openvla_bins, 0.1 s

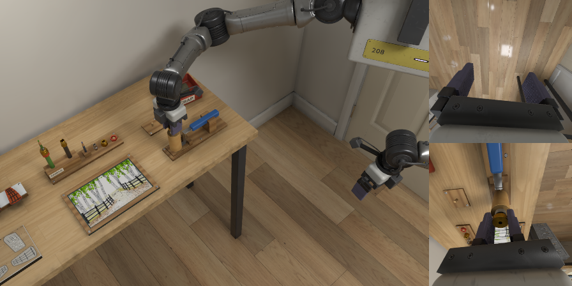R -130 -52 1308, 2 62 78, 70 55 -46, 27. L 438 117 1182, -13 59 79, 83 -38 42, 94. Base. Camera 1108, -2 -63 -78

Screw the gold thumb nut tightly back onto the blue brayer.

128 128 128 129 154 161 1 128 128 128 128 128 128 255 128 128 128
